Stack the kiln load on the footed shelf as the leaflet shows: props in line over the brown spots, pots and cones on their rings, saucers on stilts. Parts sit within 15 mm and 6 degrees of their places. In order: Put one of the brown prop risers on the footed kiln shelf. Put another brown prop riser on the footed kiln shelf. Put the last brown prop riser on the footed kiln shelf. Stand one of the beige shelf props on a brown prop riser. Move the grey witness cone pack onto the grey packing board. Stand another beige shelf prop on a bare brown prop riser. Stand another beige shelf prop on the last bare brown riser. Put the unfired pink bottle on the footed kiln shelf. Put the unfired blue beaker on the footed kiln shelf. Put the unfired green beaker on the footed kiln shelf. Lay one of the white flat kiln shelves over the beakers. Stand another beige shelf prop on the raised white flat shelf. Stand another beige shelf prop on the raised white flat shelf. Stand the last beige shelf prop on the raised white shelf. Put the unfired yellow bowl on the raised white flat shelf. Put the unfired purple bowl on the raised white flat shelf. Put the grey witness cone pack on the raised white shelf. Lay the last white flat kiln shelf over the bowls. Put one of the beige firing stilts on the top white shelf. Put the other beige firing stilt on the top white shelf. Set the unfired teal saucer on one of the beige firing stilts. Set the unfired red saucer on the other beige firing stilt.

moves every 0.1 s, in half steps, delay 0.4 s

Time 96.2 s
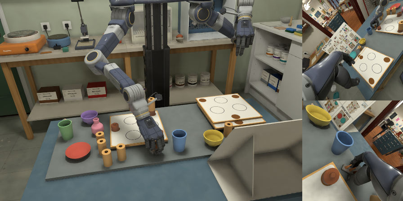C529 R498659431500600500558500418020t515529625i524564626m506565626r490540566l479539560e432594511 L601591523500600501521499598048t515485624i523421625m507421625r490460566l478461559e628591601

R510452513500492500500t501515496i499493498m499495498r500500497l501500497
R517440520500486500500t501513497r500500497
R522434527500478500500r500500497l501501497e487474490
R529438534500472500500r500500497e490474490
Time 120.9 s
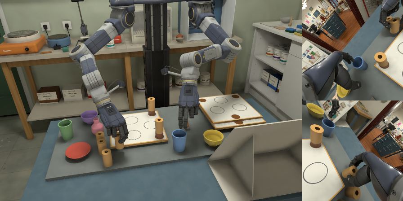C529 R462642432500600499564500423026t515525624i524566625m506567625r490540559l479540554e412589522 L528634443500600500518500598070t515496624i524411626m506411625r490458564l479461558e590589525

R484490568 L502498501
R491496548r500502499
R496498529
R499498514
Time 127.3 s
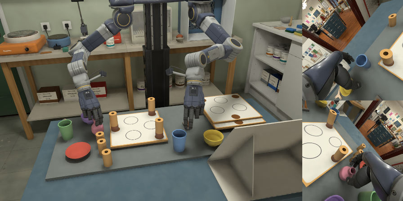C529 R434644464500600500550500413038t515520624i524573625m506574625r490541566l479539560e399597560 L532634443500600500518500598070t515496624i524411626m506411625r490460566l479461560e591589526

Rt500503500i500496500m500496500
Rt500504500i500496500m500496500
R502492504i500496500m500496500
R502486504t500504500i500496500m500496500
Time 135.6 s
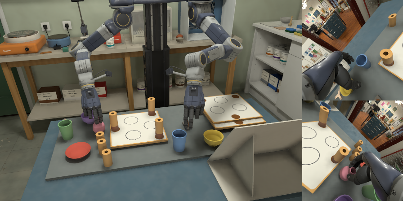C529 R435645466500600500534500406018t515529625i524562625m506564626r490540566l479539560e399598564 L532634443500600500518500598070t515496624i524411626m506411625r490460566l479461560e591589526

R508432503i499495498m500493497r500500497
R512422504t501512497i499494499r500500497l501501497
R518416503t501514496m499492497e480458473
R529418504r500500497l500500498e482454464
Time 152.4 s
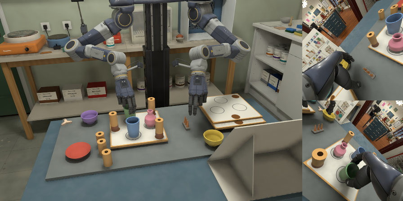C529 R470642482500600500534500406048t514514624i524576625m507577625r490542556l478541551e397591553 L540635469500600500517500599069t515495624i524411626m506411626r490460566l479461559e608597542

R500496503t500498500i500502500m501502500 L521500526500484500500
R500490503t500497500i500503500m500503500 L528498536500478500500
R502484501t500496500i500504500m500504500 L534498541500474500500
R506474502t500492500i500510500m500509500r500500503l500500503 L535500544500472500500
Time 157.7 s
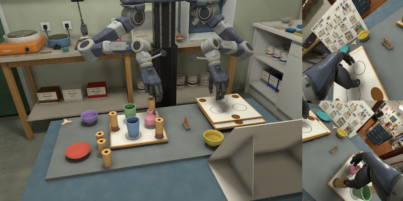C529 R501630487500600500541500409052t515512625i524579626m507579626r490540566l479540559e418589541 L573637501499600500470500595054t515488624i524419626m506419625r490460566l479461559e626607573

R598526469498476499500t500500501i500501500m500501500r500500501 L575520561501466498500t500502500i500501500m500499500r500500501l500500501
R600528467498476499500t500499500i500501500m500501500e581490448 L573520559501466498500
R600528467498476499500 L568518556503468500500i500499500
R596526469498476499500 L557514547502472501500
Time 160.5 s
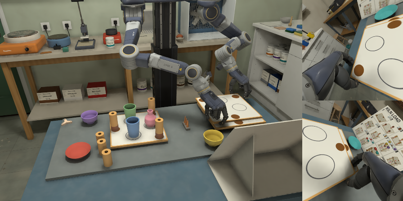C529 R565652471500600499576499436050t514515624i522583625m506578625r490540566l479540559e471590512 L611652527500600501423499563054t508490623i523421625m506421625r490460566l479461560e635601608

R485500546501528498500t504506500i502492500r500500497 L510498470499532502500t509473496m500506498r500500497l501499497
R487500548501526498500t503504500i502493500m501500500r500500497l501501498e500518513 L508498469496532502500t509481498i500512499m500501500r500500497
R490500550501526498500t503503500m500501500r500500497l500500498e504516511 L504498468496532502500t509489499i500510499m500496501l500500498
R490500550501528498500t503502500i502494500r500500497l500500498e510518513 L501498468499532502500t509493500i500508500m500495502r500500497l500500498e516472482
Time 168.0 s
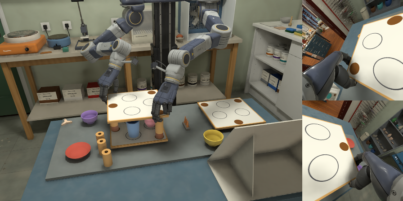C529 R449630487499600501440501420045t504515623i521582625m506570624r490543556l478542551e414598565 L505631447502600500557499582046t505484624i520417625m506429624r490457556l478458551e576572523

R518516496t512515499m500499500 L473510520499508504500i503509500
R518510496 L474506521
R518504496 L474502521t510488499i503510499
R518500496 L473496520
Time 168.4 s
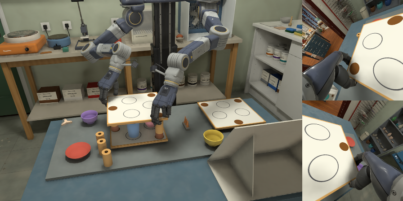C529 R448634487499600501439501421046t504515623i521582625m506570624r490543556l478542551e414599566 L504635447502600501557499582046t505484624i520417625m506429624r490457556l478458551e575573523

L473496520t510487499i503511500m500501500
Lt510486498i503512499m500502499
R518496496 Lt510485498
hold
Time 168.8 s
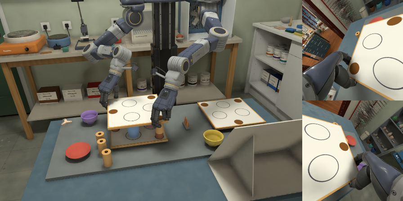C529 R448638487500600501439501421045t504515623i521582625m506569624r490543556l478542551e415600568 L505638447501600500557499582046t506484624i520417625m506428624r490457556l478458551e574575524

Lt510485499
R517496498t506507500i501495500 L476494519t505492500i501506500
R514498498t499500500i500499500 L478496516t500501500i500500501
R511498498t500498500i500501500m500502500 L483496512t500502500i500499500m500498500
R504498501t501497500i501502500m500503500 L491498508t502502500i501498500m500497500
R499498504t502497500i501503500m500505500 L499498504t503502500i501498499m500495500
R494498508t506493501i502507500m500513501r500499502l500499501 L507498500t506507501i502493500m500487501r500501502l500501501
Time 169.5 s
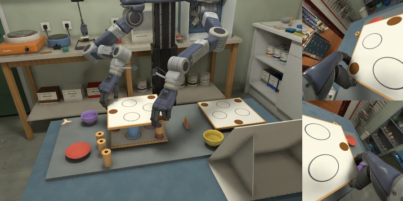C529 R448638487500600501439501421046t503515623i520582625m506569624r490543556l478542551e415600568 L504638447501600500557499582045t505484623i519417625m506430623r490457556l478458551e574575524

R489498512t510490501i503512500m500516501r500497503l500499503 L515498494t509511501i503490500m500485501r500504503l500500503
R482498517t509493501i503507500m500513501r500498506l500499503 L521498488t509509501i504492500m501487501r500501505l500501504
R481500518t507497501i502500500r500499504l501498505 L521498488t506504501i503499500r500501504l501503504
R484498515i501495500m500503500r500500503l500499503e492490521 L520498490i501505500r500499505l501502505
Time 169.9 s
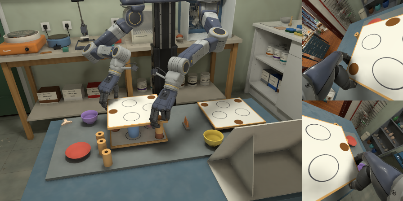C529 R448638487501600501440501420053t503511623i520586625m506574624r490543556l478542551e415600569 L504638447500600501559500581054t504488623i519412625m506426624r490457556l478458551e574576524

R490498510r500500502l500500503 L515498494i500506500
Rr500500502l500500502 Lr500500503
Rt501500500r500500502 L503498502r500500502l500500501
R500498503r500500502l501500501
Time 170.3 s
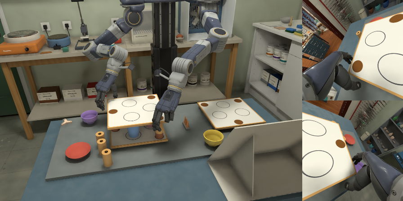C529 R444638490500600500441501420073t513503624i524593625m506589625r490540561l478540556e414600574 L508638445500600500560500580074t514497624i524405625m506411625r490459561l478461556e574576524

Rr500500502l501500501 Lr500501501
Lr500501501
Rl500500501
R505496504 L505496504
hold
R503498502
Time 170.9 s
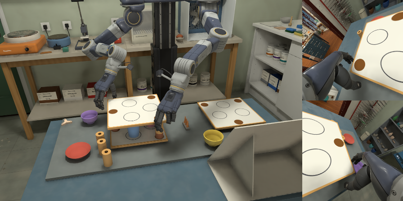C529 R443638491500600501441501419072t515503624i524590625m506590625r490540565l479539559e413599576 L509638444500600500559500580072t514497625i523410625m507410625r490460566l478461559e574576524

hold
hold
R500492503t500509500i500491500m500492500 L502492504t501508500i500492501m500491501
R502484501t500504500i500498500m500498500 L502484504t501511500m500488501
R504474501t501514500i499494500m500494500r500501498l500500499 L505474504m500490500
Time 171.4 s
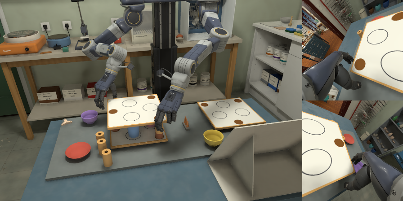C529 R444638491500600500441501420072t515503624i524590625m506590625r490540566l478539559e413599576 L509638444500600500560500580072t514497625i523410625m507410625r490460566l478461559e575576524

R506466499499498502500t500504500i500495500m500495500r500500501l500499500 L508466503500498500500i500496499e510478493
R511460488500492500500t500504500i500495500r500500501 L519462504500496500500
R517460478500488500500i500499500m500499500l501500501 L531464508500494500500i500497500
R525466464500482500500t501512499i500495500m500495499r500500498l501501499e493476452 L552472511500490500500
R534476451500476500500t500501500i500498500m501498500r499500500l501500500e495474444 L568482513500486500500
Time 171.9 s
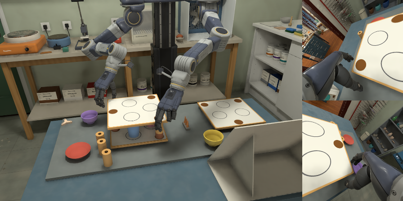C529 R444635491500600500441501420060t515510624i524586625m506586625r490540565l478539559e412598575 L509635444500600500560500580091t515507624i523402626m507400626r490460566l478461559e576575524

R541486441500472500500t500506500i500495500m500495500r500500499l500500499 L585494513500482500500
R542494437499470502500t499495500i500501500m500501501r500500501l500500501 L597504517500480500500
R537496443497472500500 L603510519500480500500e579506524
R531496456498476499500 L603510519500478500500
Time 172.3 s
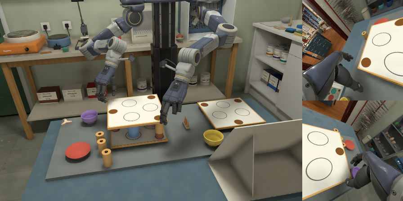C529 R447627486500600501448501414049t515516624i523580625m506580625r490540566l479539559e411594567 L516628445500600500555500583095t515508624i524398625m507398625r490460566l478461559e585571523

R520498470498484499500t500498500 L598508519500480500500
R513498482498490499500 L591510518503482500500
L578508513503484500500e542500524
L562506511500486500500
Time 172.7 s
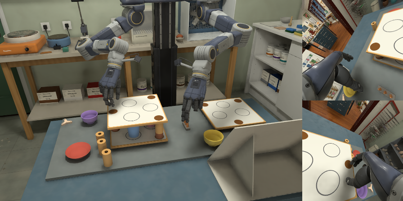C529 R456626472500600501468501405046t515517624i524578625m506578626r490540566l479539560e412591555 L536628448500600500542500591095t515508624i523398626m507398625r490460566l478461559e603572528

L543502510500490500500
L527502508
L513500502500498500500
hold
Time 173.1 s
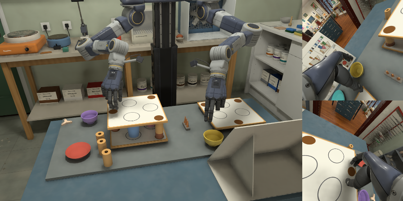C529 R459625467500600501476501403049t515515624i524579625m506579626r490540566l479539560e413590551 L556631451500600500529500596095t515508624i523398626m507398625r490460566l478461559e617574535

hold
L500498503
hold
R502498501 B500493500
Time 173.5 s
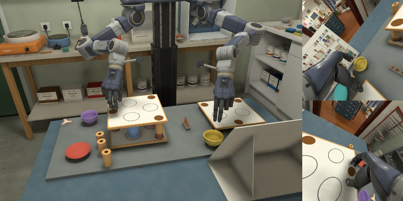C529 R459625467500600500476500403049t515515624i524579625m506579626r490540566l479539560e413590551 L562631453500600500524500597095t515508624i523398626m507398625r490460566l478461559e621574538

B500480500
R496500502500500500500 B500466500
R487504500 B499455500
B499448500
B500445500
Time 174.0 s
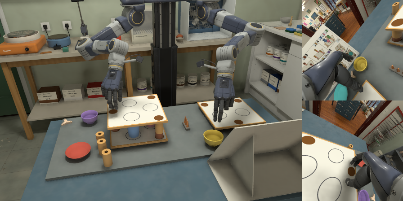C529 R458625467500600500476500403049t515515624i524579625m506579626r490540566l479539560e412590551 L562631452499600500524500597095t515508624i523398626m507398625r490460566l478461559e620574538

B500447500
B499452500
L508500503500500500500 B499460500
B500472500
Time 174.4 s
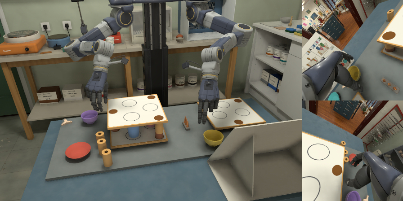C529 R440626464500600500476500403049t515515624i524579625m506579626r490540566l479539560e394590548 L543631449500600500524500597095t515508624i523398626m507398625r490460566l478461559e601574535

R505496504 B500486500
hold
hold
hold
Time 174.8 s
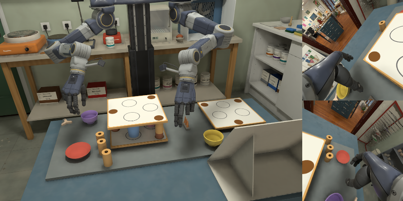C529 R418626460501600500476501403049t515515624i524579625m506579626r490540566l479539560e373590544 L522631446500600500524500597095t515508624i523398626m507398625r490460566l478461559e581574532

hold
hold
hold
hold
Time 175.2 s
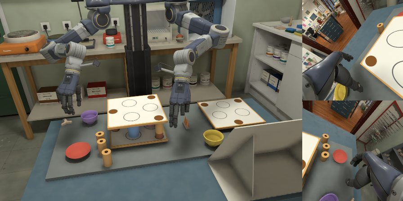C529 R416625460500600500476500403049t515515624i524579625m506579626r490540566l479539560e370590543 L520631445500600500524500597095t515508624i523398626m507398625r490460566l478461559e577574531

hold
hold
hold
hold
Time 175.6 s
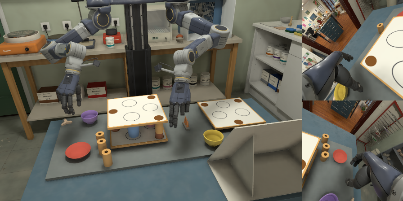C529 R415626460500600500476500403049t515515624i524579625m506579626r490540566l479539560e370590544 L519631445500600500524500597095t515508624i523398626m507398625r490460566l478461559e577574531

hold
hold
hold
R506500495 L510498500
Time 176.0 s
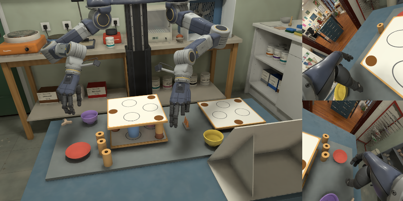C529 R415625460500600500476500403049t515515624i524579625m506579626r490540566l479539560e370590544 L519631445500600500524500597095t515508624i523398626m507398625r490460566l478461559e577574531

R514504488500498500500 L522498497
R524508475500496500500 L540500493
R533512462500494500500 L556500489
R545516449499492502500 L575498486
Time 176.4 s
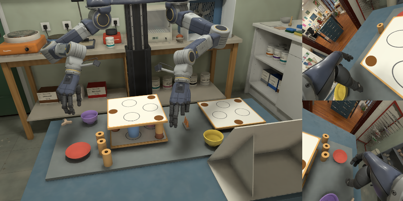C529 R415625460500600500476500403049t515515624i524579625m506579626r490540566l479539560e370590544 L519631445500600500524500597095t515508624i523398626m507398625r490460566l478461559e577574531

R554520438499490502500e538492436 L590498483e520498517
R561524431498488499500e546488432 L596500479e518496513
R564526428498488499500e553490432 L593498479
R563526425497488500500e560492433 L579498484
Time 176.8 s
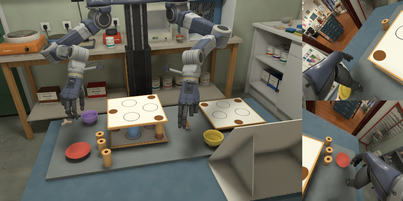C529 R421628453500600501480501402049t515515624i524579625m506579626r490540566l479539560e373590538 L529631443500600500524500597095t515508624i523398626m507398625r490460566l478461559e579575533

R562524427497488500500e565490436 L563498489
R560522430498490499500e569490441 L545498494
R556520435498490499500e571488448 L528498496
R546518445497492500500e564488458
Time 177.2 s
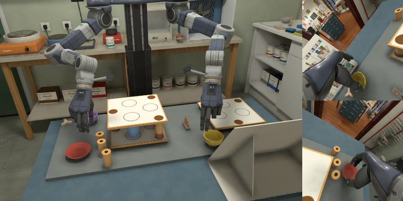C529 R434634437500600501488501401049t515515624i524579625m506579626r490540566l479539560e382588524 L549631438500600500524500597095t515508624i523398626m507398625r490460566l478461559e584574537

R537514458497494500500
R524508471498496499500 L498498503
R513504482498496499500
R505502494
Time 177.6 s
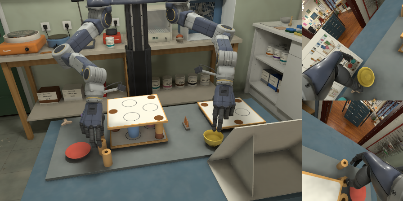C529 R448639421500600501497501400049t515515624i524579625m506579626r490540566l479539560e397586511 L558631437500600500524500597095t515508624i523398626m507398625r490460566l478461559e584575537

hold
hold
hold
hold
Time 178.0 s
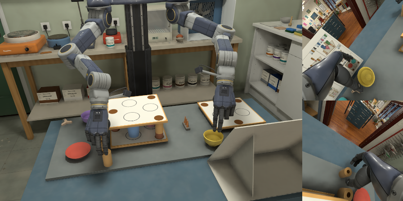C529 R452641415500600501500501400049t515515624i524579625m506579626r490540566l479539560e406584506 L558631437500600500524500597095t515508624i523398626m507398625r490460566l478461559e584575537

R500498503
R499498502
L496498502
R498498503
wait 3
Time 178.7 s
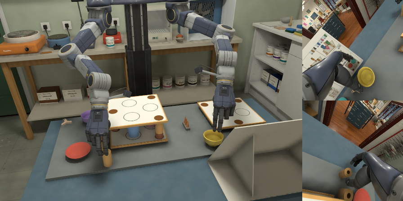C529 R452641415500600500500500400049t515515624i524579625m506579626r490540566l479539560e406584506 L558631437500600500524500597095t515508624i523398626m507398625r490460566l478461559e584575537

R500506503
R500514503
R500526503
R499534502
R500530503
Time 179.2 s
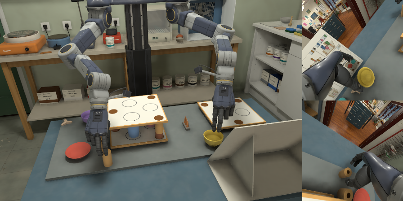C529 R452641415500600500500500400049t515515624i524579625m506579626r490540566l479539560e406584506 L558631436500600500524500597095t515508624i523398626m507398625r490460566l478461559e584575537

R500520503
R500510503
hold
hold
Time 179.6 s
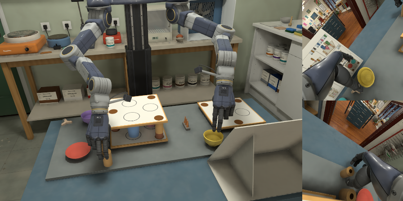C529 R452647415500600500500500400049t515515624i524579625m506579626r490540566l479539560e407586507 L558631436500600500524500597095t515508624i523398626m507398625r490460566l478461559e584575537

hold
R499500502t500509500i500492500m500491500
R499502502t500512500i500488500m500488500
Rt500512500i500488500m500487500
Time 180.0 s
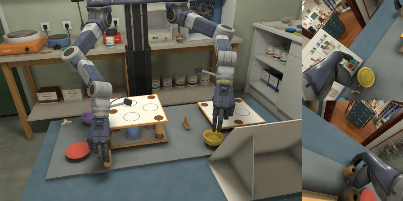C529 R453650415500600500500500400049t515515624i524579625m506579626r490540566l479539560e408588507 L558631436500600500524500597095t515508624i523398626m507398625r490460566l478461559e584575537

Rt500510500i500489500m500494500
Rt500499500i500499500m500499499
Rt501504499i499498499m500497498r500500499l500500499
Rt501510497i499497498m500495497r500500497l500500497
R499498504t501513496i499495498m500494498l501500497
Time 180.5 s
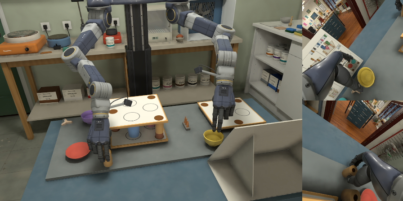C529 R452651415500600500500500400028t515525624i524569626m506568626r490540566l479539560e409588507 L558631436500600500524500597095t515508624i523398626m507398625r490460566l478461559e584575537

R499492504t501512497r500500497
R502486504t501512497i499493499m500493498r500500497l501501498
R508474509m500492498l501500498
R518464516r500500497l500500498
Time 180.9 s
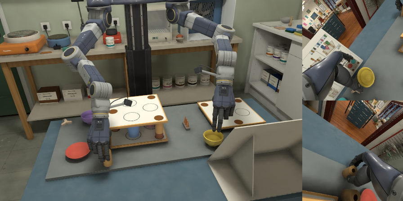C529 R452651415500600500500500400027t515525624i523567625m506567625r490540565l479539559e409588507 L558631436500600500524500597095t515508624i523398626m507398625r490460566l478461559e584575537

R529450522m500493498r500500497l500500498e496480492
R538440526e498474489
R546434535r500501498l500501498
R553430539
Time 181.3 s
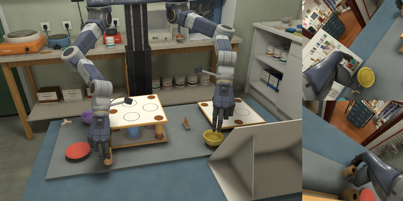C529 R453648416500600500500500400026t515526624i523567626m506567625r490540561l479540555e408587507 L558631436500600500524500597095t515508624i523398626m507398625r490460566l478461559e584575537

R557430540
R560432543r500501498l500501498
R564442545e526474482
R567454547e534476481
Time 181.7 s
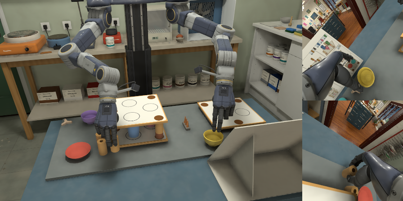C529 R461636421500600500500500400026t515526624i523567626m506567626r490540558l479540553e406583506 L558631436500600500524500597095t515508624i523398626m507398625r490460566l478461559e584575537

R572470551t500512497r499502499e543484482
R575480551e545492486
R572492551e548496489
R569500549e549498491
